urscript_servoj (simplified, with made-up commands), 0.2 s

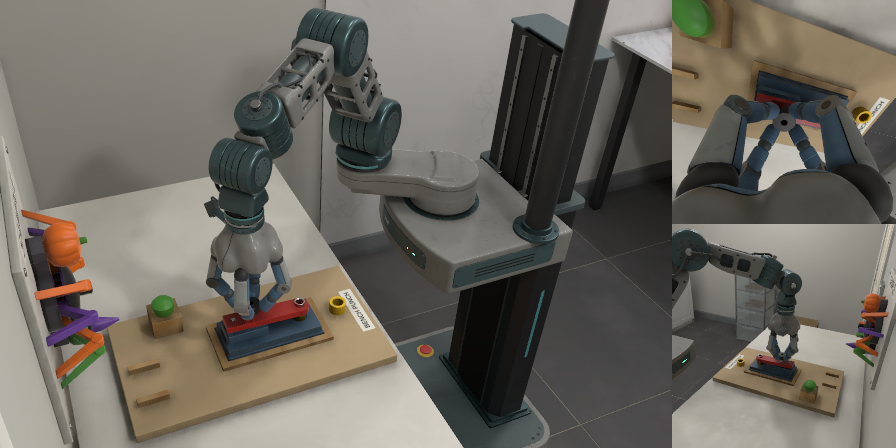R joints 29 -67 27 88 -3 65 -110, 535 190 106, -1 2 -100, -87 48 2, 26, tips 0 -22 156, 22 0 157, 0 23 157, -22 0 157. Torso joints 583. Base. Camera 783 1047 939, -34 -72 -60, -92 40 3
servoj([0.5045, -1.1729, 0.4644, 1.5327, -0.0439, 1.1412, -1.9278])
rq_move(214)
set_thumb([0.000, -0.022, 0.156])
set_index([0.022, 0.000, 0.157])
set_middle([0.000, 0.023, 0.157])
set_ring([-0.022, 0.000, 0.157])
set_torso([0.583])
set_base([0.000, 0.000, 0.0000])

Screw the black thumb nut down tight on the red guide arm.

servoj([0.5068, -1.1761, 0.4704, 1.5396, -0.0418, 1.1271, -1.9294])
rq_move(238)
set_thumb([0.000, -0.012, 0.152])
set_index([0.006, 0.000, 0.149])
set_middle([0.000, 0.007, 0.149])
set_ring([-0.006, 0.000, 0.149])
